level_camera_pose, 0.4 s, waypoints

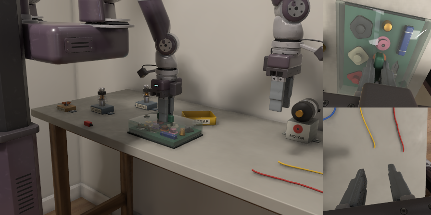R 293 197 759, 0 100 0, -65 0 -76, 40. L 20 298 957, 0 100 0, -64 0 -76, 14. Base. Camera 356, 1 27 96, 100 -2 0
R573549440500600500435500424040 L505574489500600500436500424014 B500500500

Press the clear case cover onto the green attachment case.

R574549440500600500435500424040 L505573489500600500436500424000
